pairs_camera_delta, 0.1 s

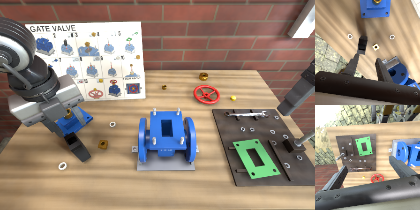R 285 -3 272, 0 66 75, -98 13 -12, 110. L -216 52 375, 1 66 75, 78 -47 41, 44. Base. Head 0 49. Camera 476, 0 -66 -75

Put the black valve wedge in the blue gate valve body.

R: position x=+0 y=+0 z=+0 rotation rx=+0.0 ry=+0.0 rz=+0.0 | L: position x=-19 y=+20 z=+16 rotation rx=+0.0 ry=-1.5 rz=-0.8
